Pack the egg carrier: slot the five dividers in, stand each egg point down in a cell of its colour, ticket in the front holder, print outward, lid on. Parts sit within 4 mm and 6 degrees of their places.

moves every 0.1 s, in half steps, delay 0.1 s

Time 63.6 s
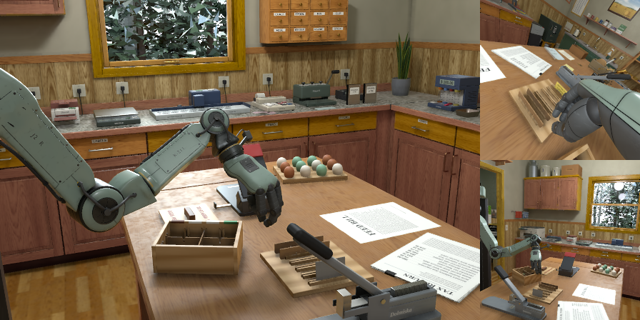C516 R523610520512599506564497423008t519543648i531569650m508570650r487548580e431584485

R573508496502534499500
R569510499503532498500
R562516499503530498500
R550524499503528498500
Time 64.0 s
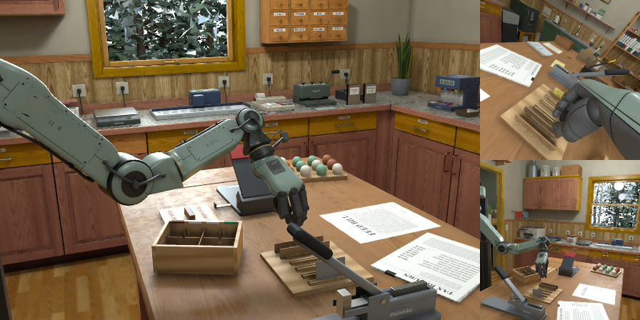C516 R539613519514599504543498410008t519543648i531569650m508570650r487548580e445571492

R535528498502522499500
R518516498502512499500
R504504499
hold
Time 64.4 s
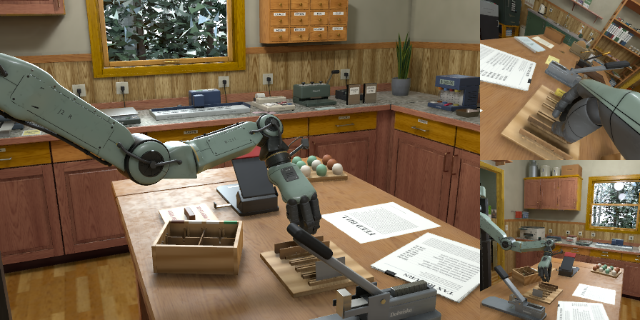C516 R544617519515599504533499405008t519543648i531569650m508570650r487548580e451565495

hold
hold
R498520501
R498540501501500502500
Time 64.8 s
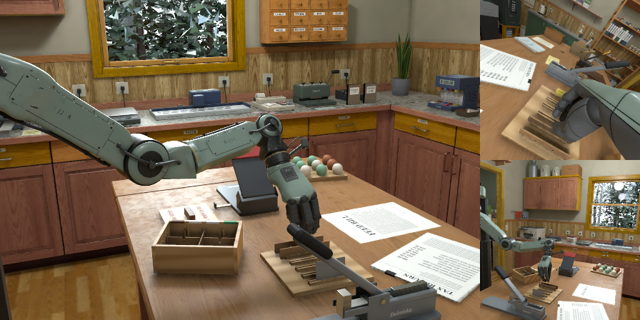C516 R544617519515599504533499406008t519543648i531569650m508570650r487548580e451565494

R497542499
R499534498
R500530500
R500526500
